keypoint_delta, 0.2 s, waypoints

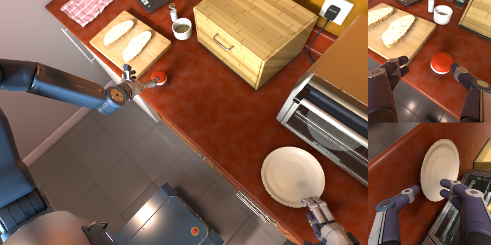R 257 768 -4, -14 74 65, -15 -67 73, 40, tips 0 -29 145, 12 28 146, -12 28 146. L -272 734 479, 20 64 74, 96 0 -26, 82, tips 0 50 146, 12 -49 147, -12 -49 147. Camera 830, -14 92 35, 99 15 0

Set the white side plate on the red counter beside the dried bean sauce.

R498530514498491510502509490t500508500i500492500m500492500 L501500500504500499495500501t500500500i500499500m500500500
